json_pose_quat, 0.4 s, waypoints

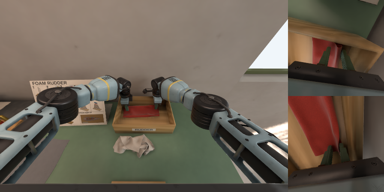R 635 -89 38, 0 0 -100, 100 1 0, 22. L 623 122 41, 1 0 -100, 100 1 1, 32. Base. Head 0 43. Camera 160 0 587, 73 0 -68, 0 -100 0
{"right": {"position": [0.635, -0.089, 0.038], "rotation": [0.000, -0.702, -0.712, 0.000], "gripper": 0.022}, "left": {"position": [0.623, 0.122, 0.041], "rotation": [0.004, 0.703, 0.711, 0.002], "gripper": 0.032}, "base": [0.000, 0.000, 0.000], "head": [-0.001, 0.752]}

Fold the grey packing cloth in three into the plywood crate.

{"right": {"position": [0.611, -0.089, 0.150]}, "left": {"position": [0.599, 0.121, 0.153]}, "head": [-0.001, 0.749]}
